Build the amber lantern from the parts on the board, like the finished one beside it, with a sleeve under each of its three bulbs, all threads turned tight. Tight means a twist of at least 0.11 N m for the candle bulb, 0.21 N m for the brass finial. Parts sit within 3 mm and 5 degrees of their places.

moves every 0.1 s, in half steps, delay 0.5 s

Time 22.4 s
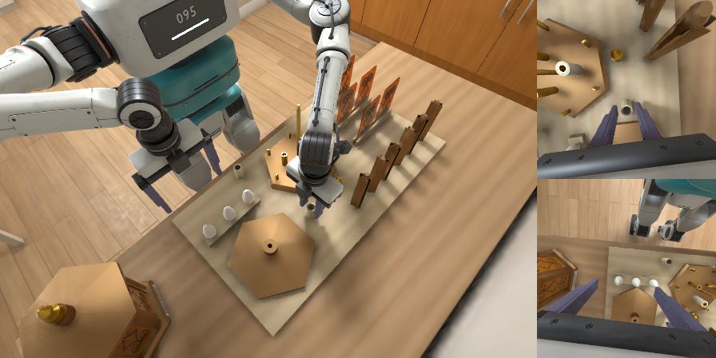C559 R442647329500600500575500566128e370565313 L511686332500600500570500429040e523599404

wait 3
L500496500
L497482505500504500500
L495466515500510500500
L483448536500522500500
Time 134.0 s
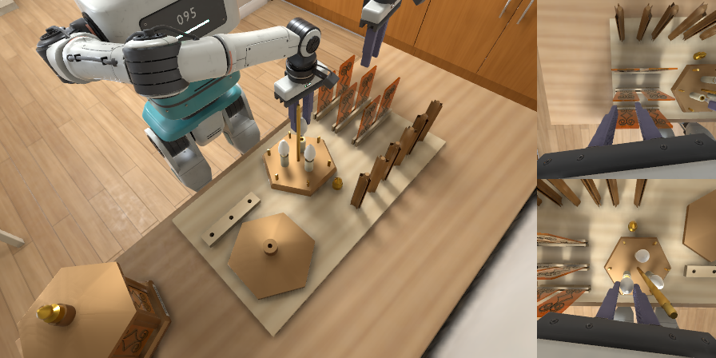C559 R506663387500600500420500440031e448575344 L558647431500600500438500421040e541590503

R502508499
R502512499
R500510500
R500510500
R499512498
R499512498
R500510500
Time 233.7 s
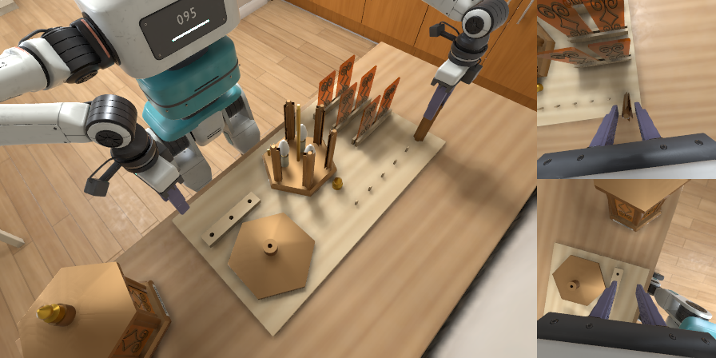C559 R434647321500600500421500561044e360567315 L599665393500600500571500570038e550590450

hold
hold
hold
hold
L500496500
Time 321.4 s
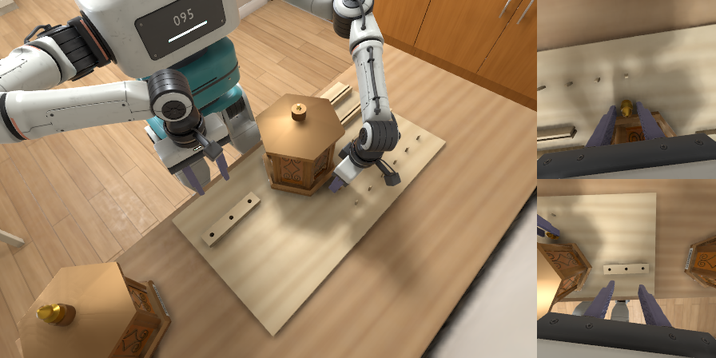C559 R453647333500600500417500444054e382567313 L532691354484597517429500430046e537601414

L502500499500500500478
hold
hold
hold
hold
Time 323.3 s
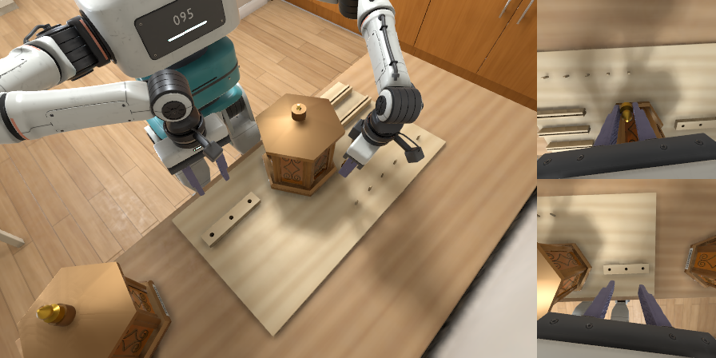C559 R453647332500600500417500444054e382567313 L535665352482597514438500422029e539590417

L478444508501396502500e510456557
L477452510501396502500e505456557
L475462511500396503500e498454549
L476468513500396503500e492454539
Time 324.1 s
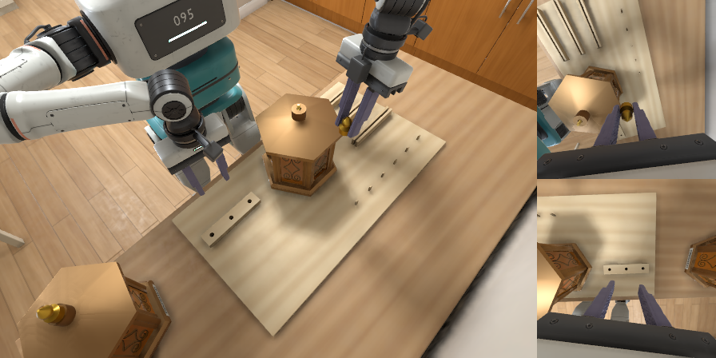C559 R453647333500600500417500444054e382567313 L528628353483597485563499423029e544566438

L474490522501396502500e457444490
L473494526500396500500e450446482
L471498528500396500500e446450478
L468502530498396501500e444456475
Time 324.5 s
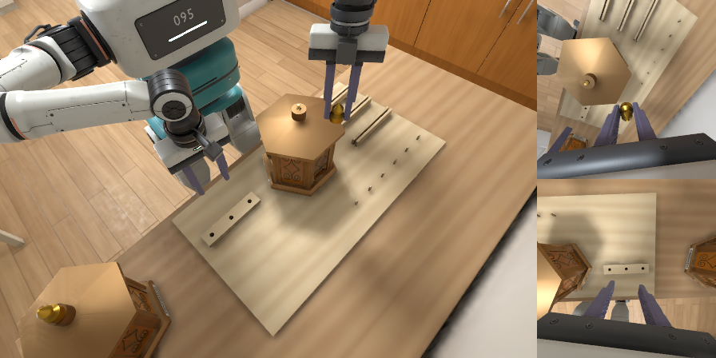C559 R453647333500600500417500444054e382567313 L523622357499597476600499492029e541555446

L468508533498396501500e442460473
L465512536500398503500e457476472
L465516536501406502500e476492473
L469522535500420500500
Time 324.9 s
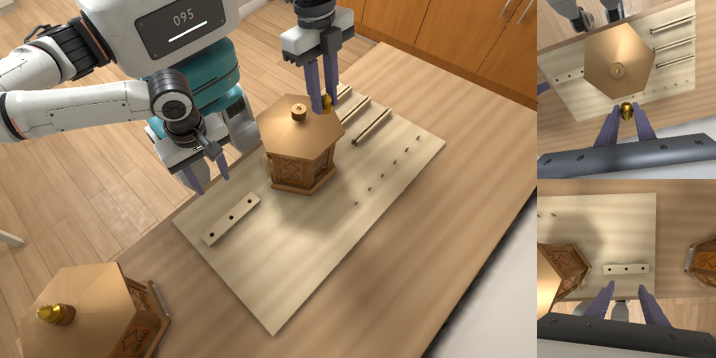C559 R453647332500600500417500444054e382567313 L517620362516597483575499566029e531543443

L481526527500448500500
L490522516498476501500
L497512508
L498504501
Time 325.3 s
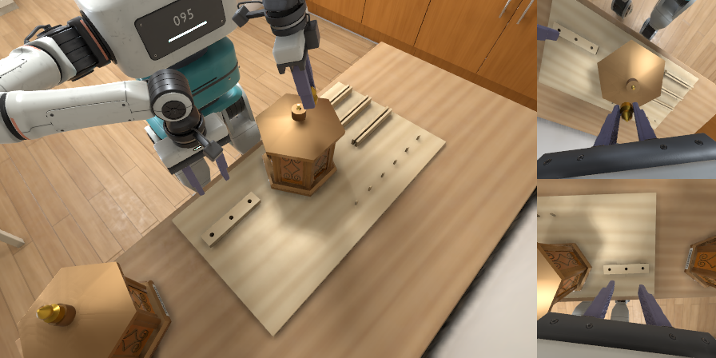C559 R453647333500600500417500444054e382567313 L509622369523597499506500600029e520535437

L499500498500500500500
hold
hold
hold
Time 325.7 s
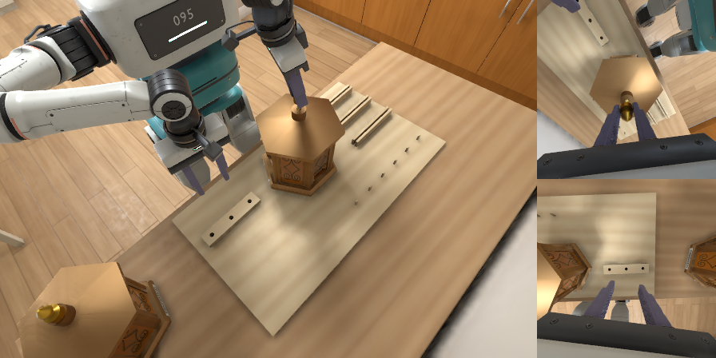C559 R453647333500600500417500444054e382567313 L505627375522597508465500594029e517534434

L500502500
L497508500
L497510500
L500508500
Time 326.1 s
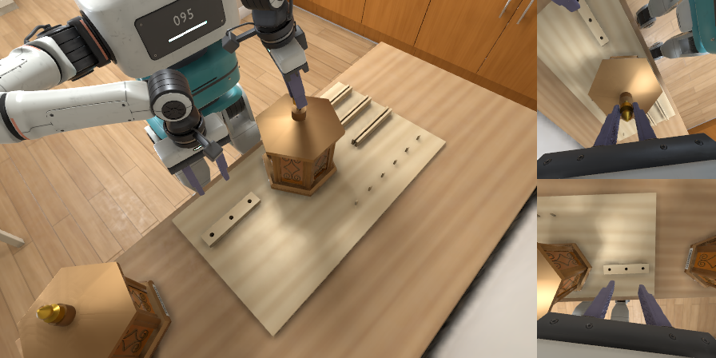C559 R453647333500600500417500444054e382567313 L505627375521597508464500593029e517534434

L501508502
L500508500
L500508500
L500510500
L500510500
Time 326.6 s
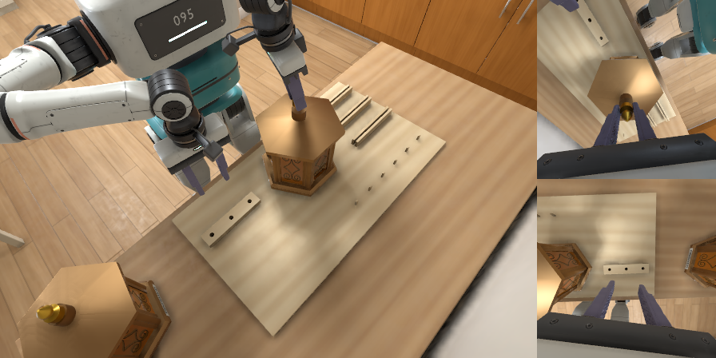C559 R453647332500600500417500444054e382567313 L504629375521597508464500593029e517535434

L500508500
hold
L500500500
hold
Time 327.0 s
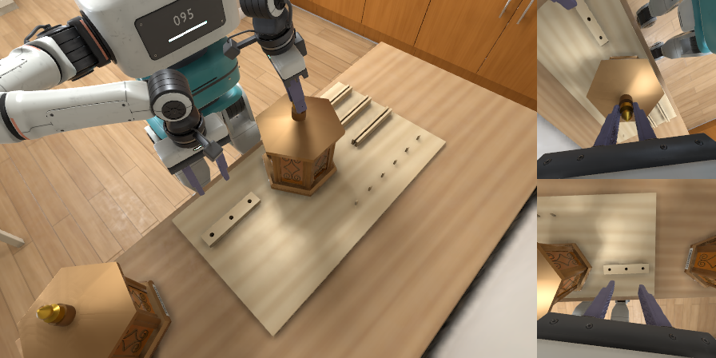C559 R453647332500600500417500444054e382567313 L504631375522597508464500593029e517535433

hold
hold
hold
hold
L500500500500500500510
L501500502500500500509
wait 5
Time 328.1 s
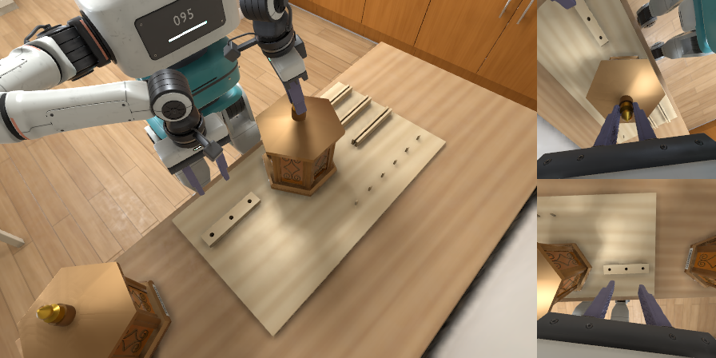C559 R453647333500600500417500444054e382567313 L504632375521597508464500593029e518535432

L499500498498500507500
L500502500493500519500
L503504500490500528500
L503502500488500529500
L500502500493500519500
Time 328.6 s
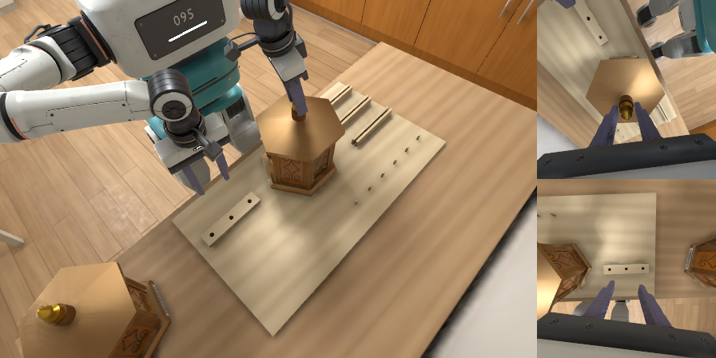C559 R453647333500600500417500444054e382567313 L504632375522597508464500593038e518535433

L498500501497500508500
hold
L500500500
hold
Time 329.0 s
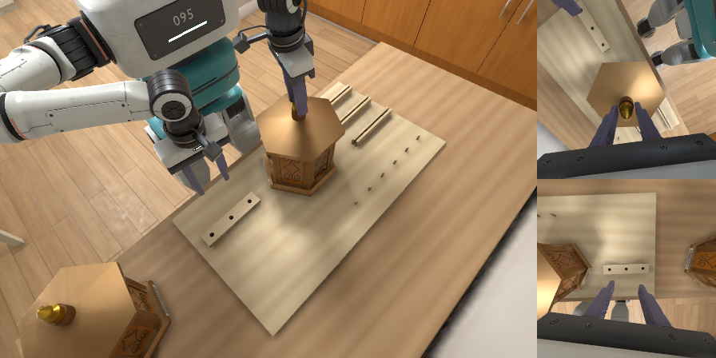C559 R453647333500600500417500444054e382567313 L505632375509600503464500593038e525539438

hold
hold
L500500500502500499484
L500500497502502499500
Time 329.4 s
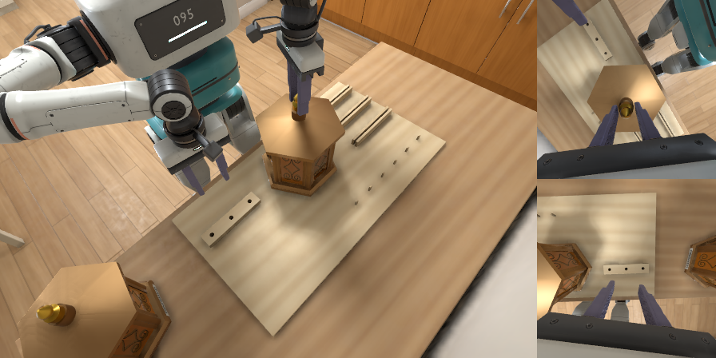C559 R453647332500600500417500444054e382567313 L504632375500600499464501593038e530542443

L499500498501510502500
L500500500501524502500
L500500500500560500500e511514498
L500500500500594500500
L500500500500608500491
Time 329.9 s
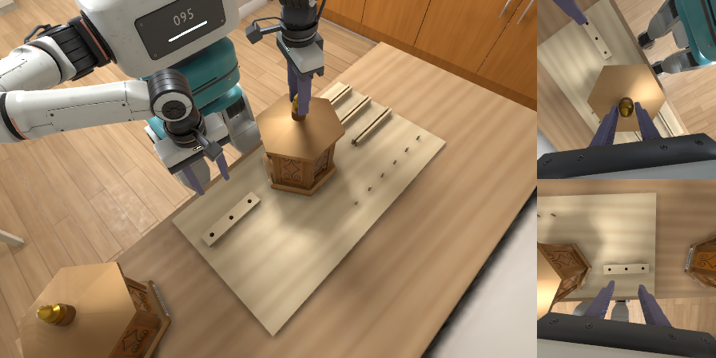C559 R453647333500600500417500444054e382567313 L505632375501600500464500593038e529542442

L500500500500612500500e523530496
L500500500501612502500
L500500500501610502500e517526496
L500500500500610500500
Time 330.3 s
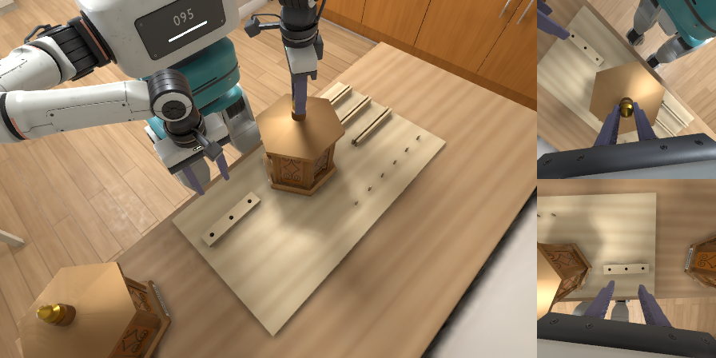C559 R453647333500600500417500444054e382567313 L505632375500600500498500600029e531543442

L500500500500612500500
L500500500500612500500e513524494
L500500500500612500500
L501500502500612500500e512526495
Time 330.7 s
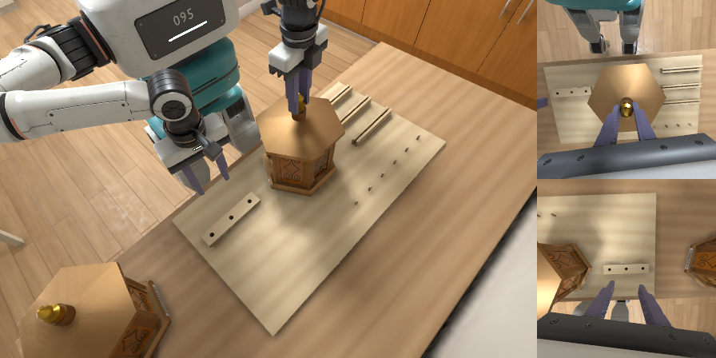C559 R453647332500600500417500444054e382567313 L504633375500600500574500568029e537551441

L501500502500612500500
L501500502502612499500e508520493
L503500500502610499500
L503500500500610500500e506520495
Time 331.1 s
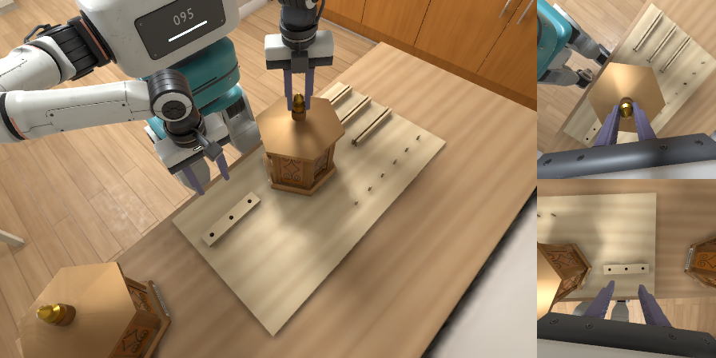C559 R453647333500600500417500444054e382567313 L504633375500600500599500489029e540556440

L503500500500612500500
L503500500501612502500e506518495
L502500499501612502500
L502500499500610500500
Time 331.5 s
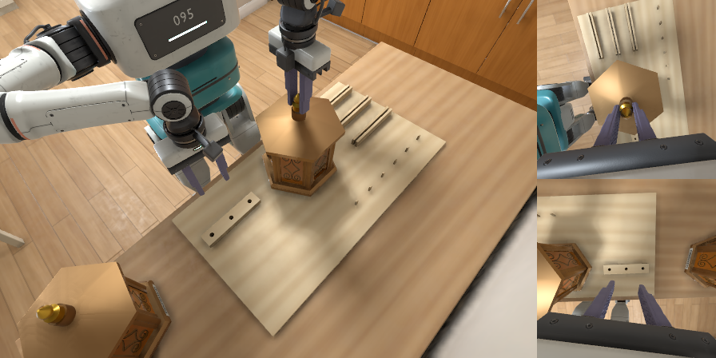C559 R453647332500600500417500444054e382567313 L504633375500600500556500417029e543562439

L502500499500610500500e503516495
L502500499500612500500
L502500499500612500500
L502500499500612500500e503516495
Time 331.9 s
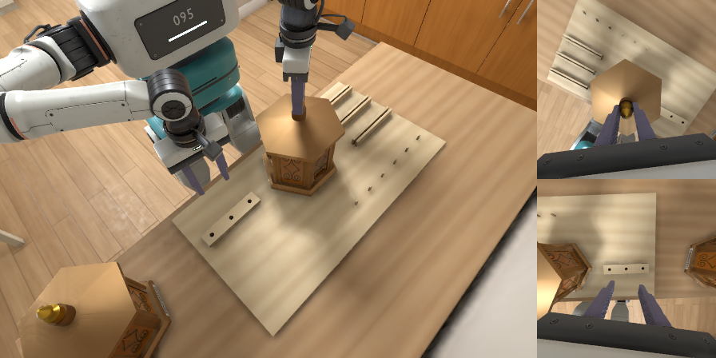C559 R453647333500600500417500444054e382567313 L504633375500600500474500403029e544567439

L502500499500604500500
L502500499500564500500
L502500499500522500500
hold
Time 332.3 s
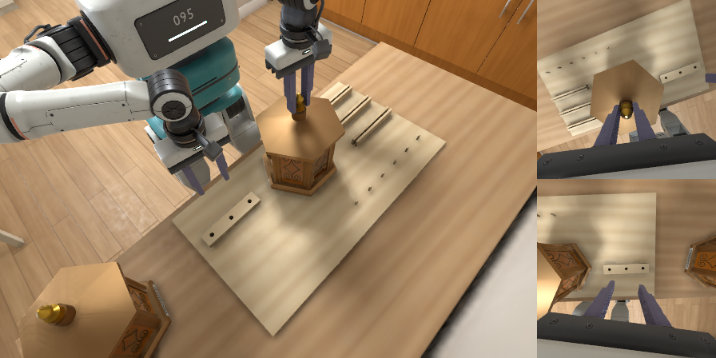C559 R453647333500600500417500444054e382567313 L504633375500600500410500456029e546571437

hold
L502500499500498500510
L502500499500496500509
L502500499500488500500
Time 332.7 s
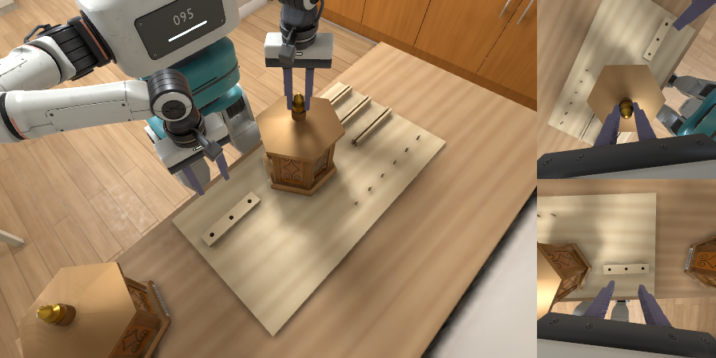C559 R453647333500600500417500444054e382567313 L504633375500600500401500515029e546575437

L500500500500476500500
L498500501500442500500e496486501
L498500501500408500500
L499500498500394500500e494480502
L500502500500392500500
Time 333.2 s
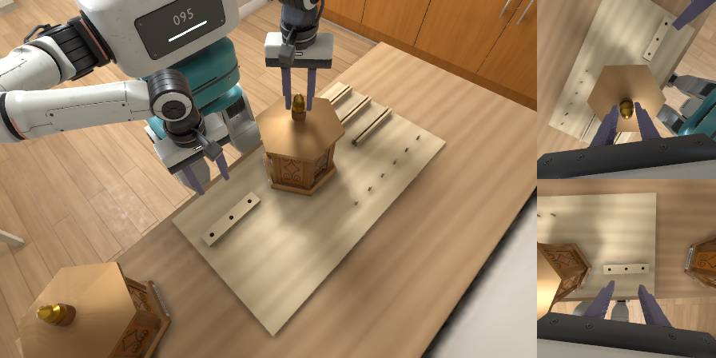C559 R453647333500600500417500444054e382567313 L505633375500600500401500514039e547575437

L500500500499390498500e494478505
L500500500500390500500
L500498500500392500500
L500500500500392500500e493478504
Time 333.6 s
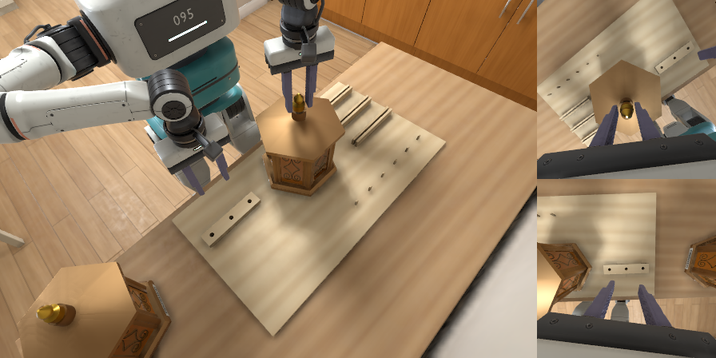C559 R453647333500600500417500444054e382567313 L505633375500600500407500462038e546573437

L500500500500392500500
L500500500500392500500
L500500500500392500500e490476504
L500500500500392500500
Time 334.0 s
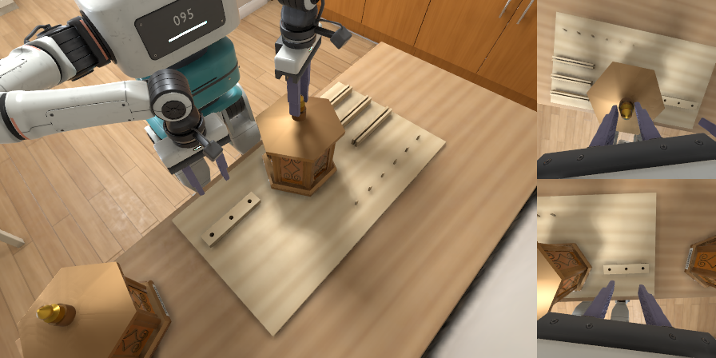C559 R453647333500600500417500444054e382567313 L505633375500600500466500406038e545568438

L498498501500392500500
L500500500500390500500e489476502
L500500500500390500500
L500500500500392500500e487474503
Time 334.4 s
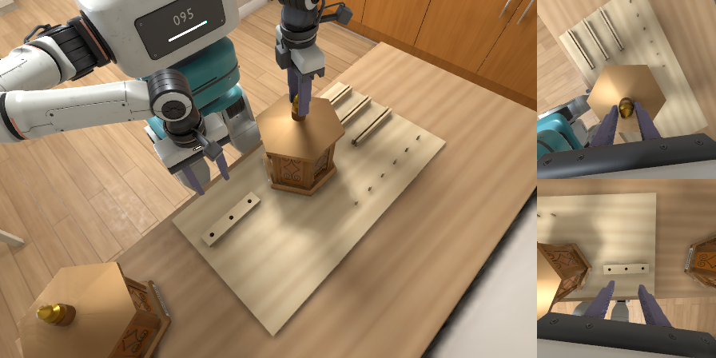C559 R453647333500600500417500444054e382567313 L505633375500600500547500412038e544564439

L500500500500392500500
L500500500500392500500e484474503
L500500500500392500500
L500498500500392500500e481472503
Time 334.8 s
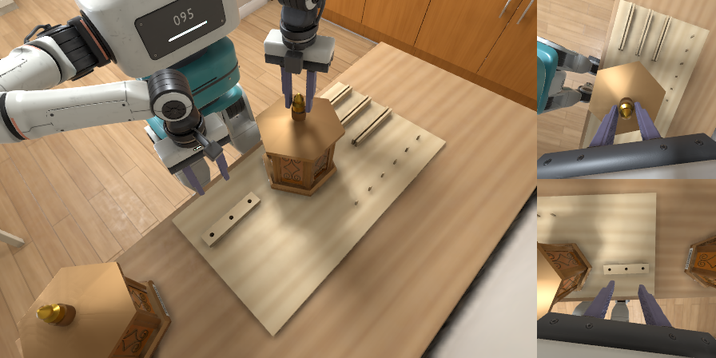C559 R453647333500600500417500444054e382567313 L505633375500600500597500476038e541559440

L500498500500392500500
L500500500500392500500
L500500500500392500500e476470503
L500500500499392498500
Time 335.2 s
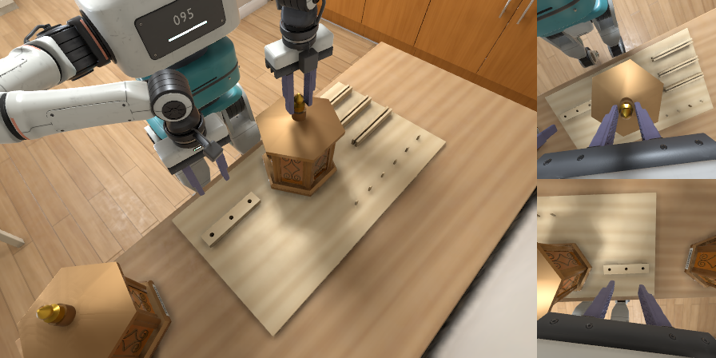C559 R453647333500600500417500444054e382567313 L505633375500600500583500556038e538553441

L499500498499392498500
L500500500500398500500e470470499
L500500500500438500500
L500500500500480500500
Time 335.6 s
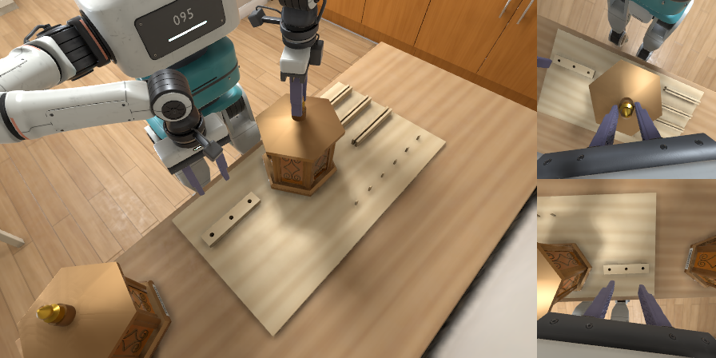C559 R453647333500600500417500444054e382567313 L505633375500600501515499599038e535548441

hold
hold
L500500500500502500485
hold
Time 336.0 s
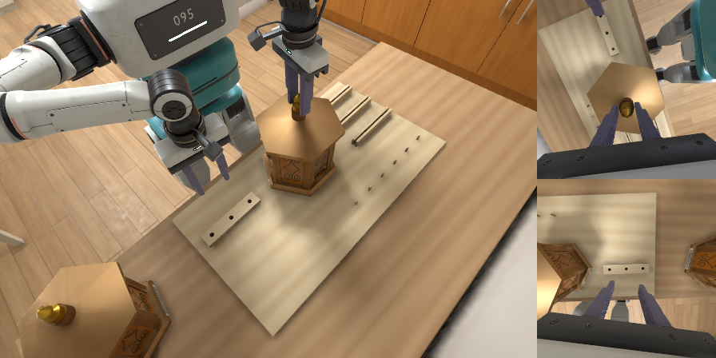C559 R453647333500600500417500444054e382567313 L505633375500600501442500581038e528540441

L500500500500510500500
L500500500500524500500
L500500500500558500500
L500500500500592500500e524526500
L500500500500606500500
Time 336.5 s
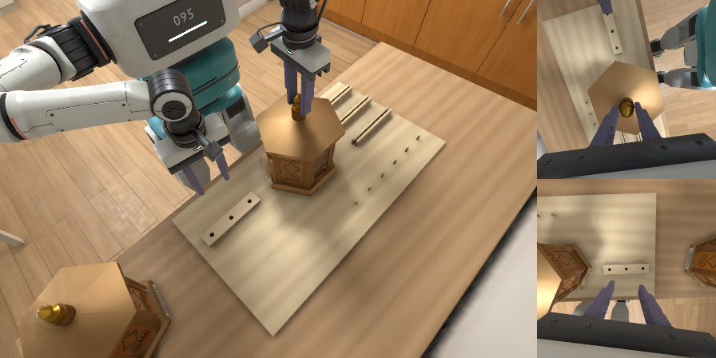C559 R453647333500600500417500444054e382567313 L505633375500600501439500580038e527540441

L500500500500608500493e526530499
L500500500501608502504
L500500500501608502500e521528497
L500500500501608502500
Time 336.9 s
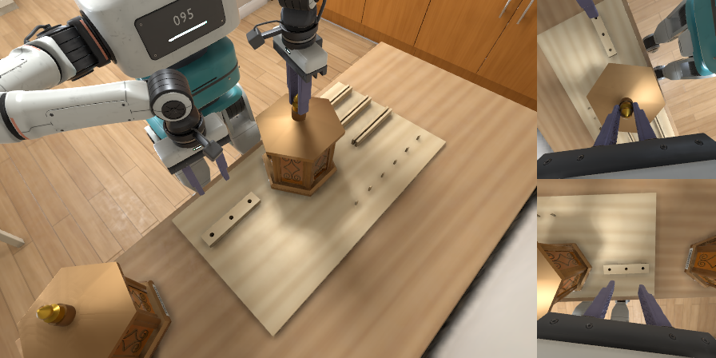C559 R453647333500600500417500444054e382567313 L505633375500600501460499591029e530542441

L500500500501608502500e516526497
L500500500500606500500
L500500500500606500500
L500500500501608502500e513522497
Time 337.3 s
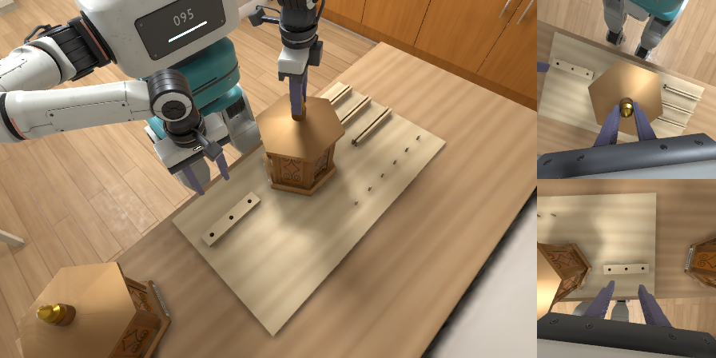C559 R453647332500600500417500444054e382567313 L505633375501600500540499592029e535549441

L500500500500608500500
L501500502500608500500
L501500502501608502500e510522496
L501500502500608500500
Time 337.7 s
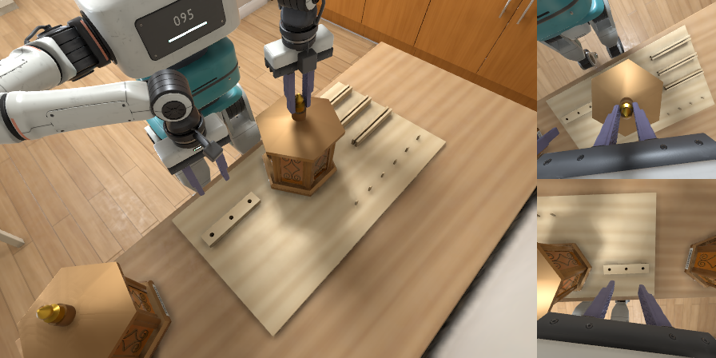C559 R453647333500600500417500444054e382567313 L504633375500600500594499533029e539555441

L503500500500608500500e507520496
L503500500501608502500
L503500500500608500500e506518495
L503500500500608500500
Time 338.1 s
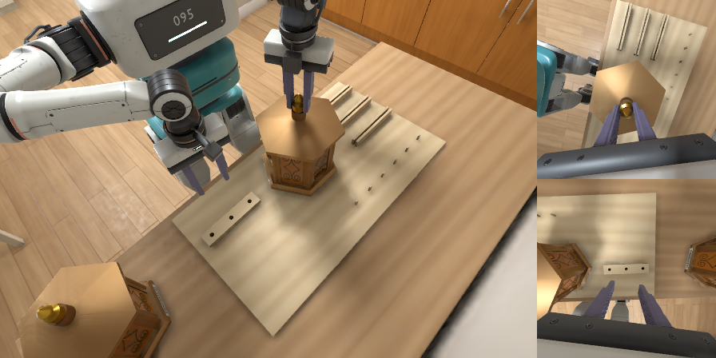C559 R453647332500600500417500444054e382567313 L504633375500600500588500453029e542561440

L502500499500608500500
L502500499500608500500e503516495
L502500499500608500500
L502500499500608500500
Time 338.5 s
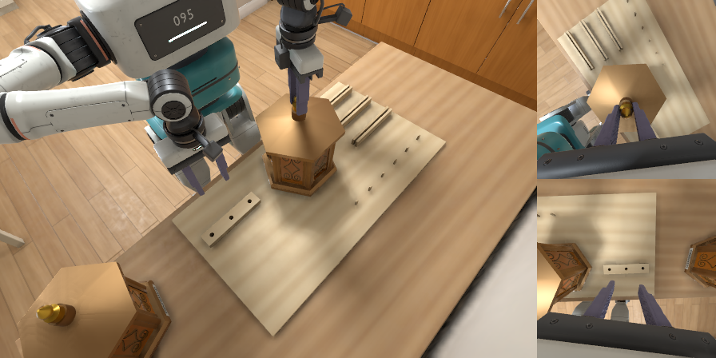C559 R453647333500600500417500444054e382567313 L504633375500600500525500403029e544565439

L502500499500608500500e503514495
L502500499500608500500
L502500499500602500500
L502500499500562500500e500506497
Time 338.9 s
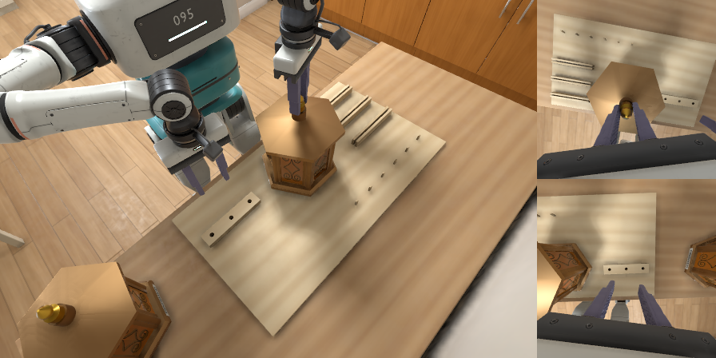C559 R453647333500600500417500444054e382567313 L504633375500600500445500416029e545569438

L502500499500520500500
hold
hold
L502500499500500500510
